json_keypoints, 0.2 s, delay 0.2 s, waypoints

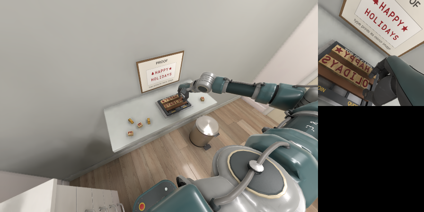R 463 -404 897, 3 0 -100, 100 -5 3, 16, tips 15 25 124, 16 68 125, 7 44 67, -10 42 58, -22 40 52. Camera 119 -43 1385, 56 -31 -77, -49 -87 0
{"arm": {"points": [459.4, -403.4, 1016.9, 445.3, -402.6, 896.3, 481.2, -404.4, 897.5], "thumb": [14.9, 25.1, 124.0], "index": [15.5, 68.4, 125.4], "middle": [6.8, 43.7, 66.5], "ring": [-9.8, 42.0, 57.5], "little": [-21.6, 39.5, 52.4]}}

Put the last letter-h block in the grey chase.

{"arm": {"points": [426.3, -486.3, 1026.9, 410.8, -481.5, 906.7, 444.9, -492.3, 907.2], "thumb": [15.0, 24.8, 124.4], "index": [14.6, 69.5, 125.4], "middle": [6.3, 43.2, 72.9], "ring": [-9.8, 40.6, 65.7], "little": [-20.6, 39.5, 58.2]}}
